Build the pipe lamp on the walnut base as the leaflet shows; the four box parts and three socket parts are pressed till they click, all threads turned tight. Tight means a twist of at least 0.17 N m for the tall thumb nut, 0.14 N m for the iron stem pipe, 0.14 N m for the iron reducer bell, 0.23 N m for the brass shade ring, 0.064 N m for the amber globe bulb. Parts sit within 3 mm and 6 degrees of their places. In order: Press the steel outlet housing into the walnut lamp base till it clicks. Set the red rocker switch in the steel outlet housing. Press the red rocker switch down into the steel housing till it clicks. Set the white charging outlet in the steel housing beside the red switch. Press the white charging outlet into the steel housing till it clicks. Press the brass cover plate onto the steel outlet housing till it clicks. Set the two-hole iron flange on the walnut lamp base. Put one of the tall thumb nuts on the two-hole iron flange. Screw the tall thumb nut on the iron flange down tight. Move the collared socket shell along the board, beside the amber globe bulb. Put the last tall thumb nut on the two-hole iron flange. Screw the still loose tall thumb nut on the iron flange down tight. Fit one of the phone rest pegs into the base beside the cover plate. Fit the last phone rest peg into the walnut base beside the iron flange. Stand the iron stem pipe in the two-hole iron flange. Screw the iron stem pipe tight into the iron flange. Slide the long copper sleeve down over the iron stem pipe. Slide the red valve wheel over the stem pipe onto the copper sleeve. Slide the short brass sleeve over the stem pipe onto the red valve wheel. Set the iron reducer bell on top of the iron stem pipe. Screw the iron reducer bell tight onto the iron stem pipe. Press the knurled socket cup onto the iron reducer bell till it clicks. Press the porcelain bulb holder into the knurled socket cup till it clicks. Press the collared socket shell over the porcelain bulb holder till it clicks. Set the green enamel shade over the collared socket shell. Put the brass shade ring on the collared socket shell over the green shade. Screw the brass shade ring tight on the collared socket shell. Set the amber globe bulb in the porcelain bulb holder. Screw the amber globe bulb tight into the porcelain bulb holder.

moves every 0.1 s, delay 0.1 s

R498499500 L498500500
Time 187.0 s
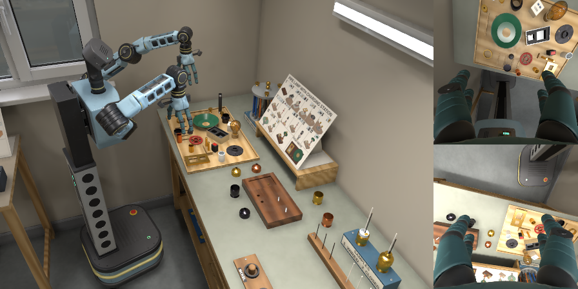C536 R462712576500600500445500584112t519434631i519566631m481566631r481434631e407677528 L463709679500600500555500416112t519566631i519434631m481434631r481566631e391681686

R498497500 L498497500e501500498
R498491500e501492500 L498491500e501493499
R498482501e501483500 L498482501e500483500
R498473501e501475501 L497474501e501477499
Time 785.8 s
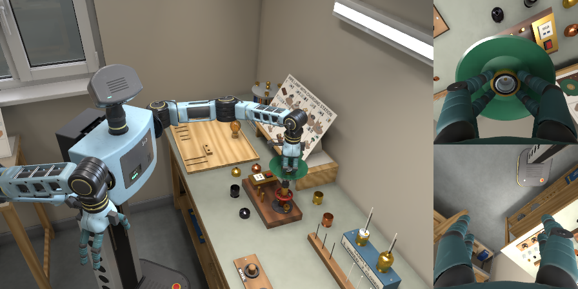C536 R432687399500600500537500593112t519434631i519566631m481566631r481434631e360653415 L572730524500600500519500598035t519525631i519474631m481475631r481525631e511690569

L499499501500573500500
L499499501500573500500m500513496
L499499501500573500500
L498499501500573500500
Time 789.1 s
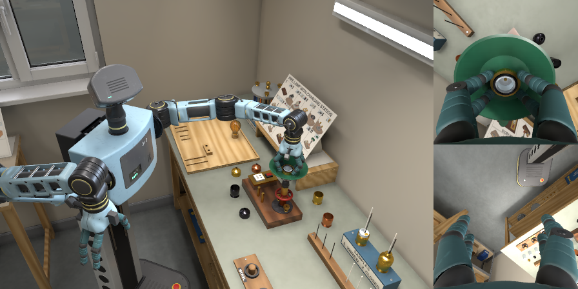C536 R432687399500600500537500593112t519434631i519566631m481566631r481434631e360653415 L572730524500600500405500532038t519527631i519472631m481473631r481526631e511689569

L499500501500454500500i500499500
L499499501500441500500
L499499501500432500500
L499500501500427499500m500499500r500501500
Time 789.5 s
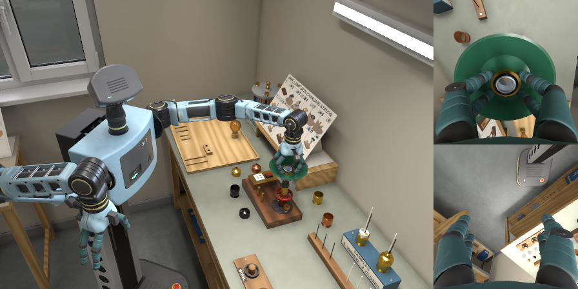C536 R432687399500600500537500593112t519434631i519566631m481566631r481434631e360653415 L572730524500600500402500482040t519528631i519471631m481473631r481528631e511689569

L499500501500425499500
L499500501500424499500t500501500
L499499501500424500500m500499500
L498499501500424500500
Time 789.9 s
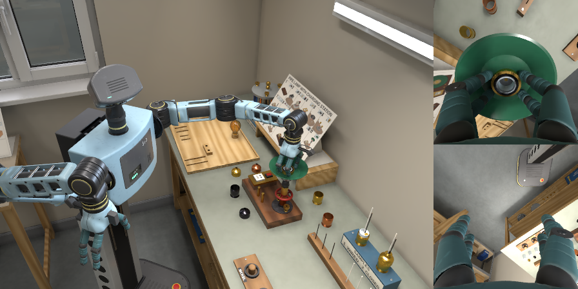C536 R432687399500600500537500593112t519434631i519566631m481566631r481434631e360653415 L572730524500600500449500414041t519528631i519471631m481472631r481528631e511689569

L498499500500424500500
L499500500500424499500
L499500501500424499500
L499499501500424499500
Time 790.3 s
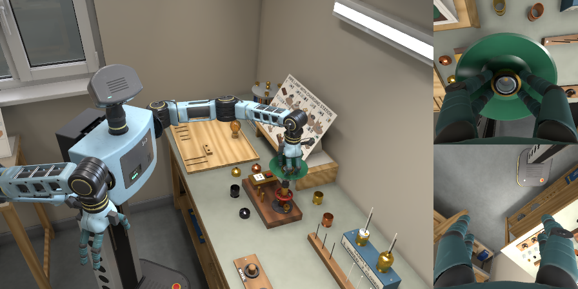C536 R432687399500600500537500593112t519434631i519566631m481566631r481434631e360653415 L571730524500600500533500406041t519529631i519471631m481471631r481528631e511690569

L499499501500424500500
L499499501500424500500r500501500
L499500501500424500500
L499500501500424500500
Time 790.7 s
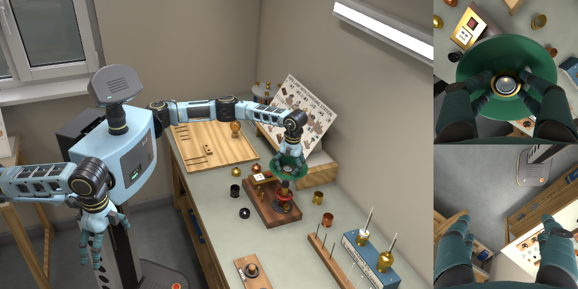C536 R432687399500600500537500593112t519434631i519566631m481566631r481434631e360653415 L572730524500600500597500475041t519529631i519471631m481471631r481529631e511690569

L498500501500424500500
L498499501500425500500
L498499501500425500500
L499499501500424499500
